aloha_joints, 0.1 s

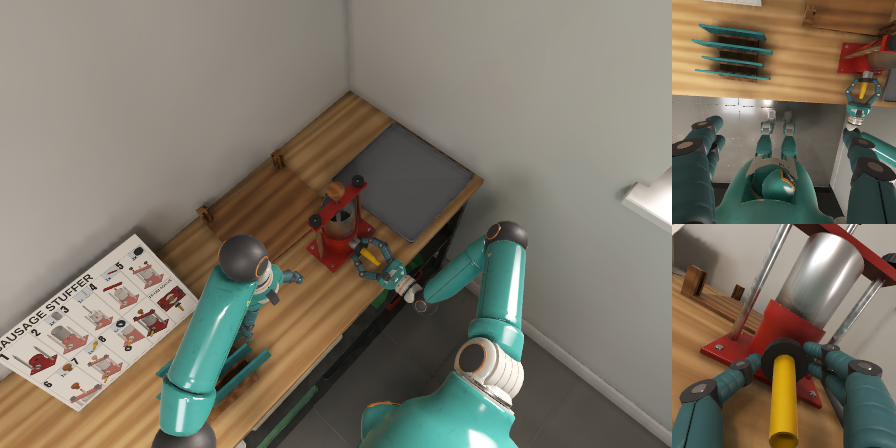R joints 60 81 -101 118 122 79 16, 498 -358 860, 100 1 2, 0 -84 55, 45, tips 0 -32 146, 12 29 147, -12 30 147. L joints 137 33 -67 67 -64 112 -17, 438 -30 1227, 0 0 -100, 0 -100 0, 126, tips 0 75 145, 12 -74 147, -12 -74 147. Torso joints 442. Base. Camera 126 46 2076, 36 -30 -88, -72 -69 -6
[2.391, 0.576, -1.163, 1.175, -1.124, 1.963, -0.298, 1.00, 0.000, 0.075, 0.145, 0.012, -0.074, 0.147, -0.012, -0.074, 0.147, 1.041, 1.410, -1.755, 2.057, 2.130, 1.385, 0.283, 0.35, 0.000, -0.032, 0.146, 0.012, 0.029, 0.147, -0.012, 0.030, 0.147, 0.442, 0.000, 0.000, 0.000]

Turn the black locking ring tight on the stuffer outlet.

[2.390, 0.575, -1.163, 1.174, -1.124, 1.963, -0.298, 1.00, 0.000, 0.075, 0.145, 0.012, -0.074, 0.147, -0.012, -0.074, 0.147, 0.978, 1.415, -1.676, 2.056, 2.117, 1.351, 0.687, 0.23, 0.000, -0.022, 0.144, 0.012, 0.024, 0.145, -0.012, 0.024, 0.146, 0.442, 0.000, 0.000, 0.000]
